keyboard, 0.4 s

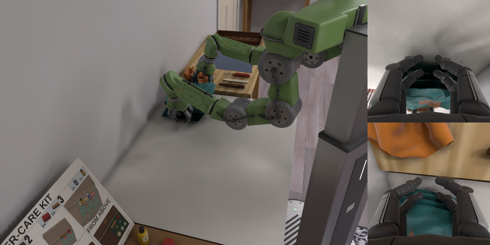R 43 865 1584, -29 95 10, 91 31 -28, 26, tips 18 -21 147, 18 21 146, -18 23 147, -18 -21 147. L -53 873 1298, 13 93 35, -95 2 30, 22, tips 18 19 147, 18 -19 147, -18 -19 147, -18 18 147. Base. Camera 916, -3 57 82, 100 5 0

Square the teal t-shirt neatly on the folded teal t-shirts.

R> a8 w3 middle 0 -1 0 ring 0 0 -1 L> a8 w3
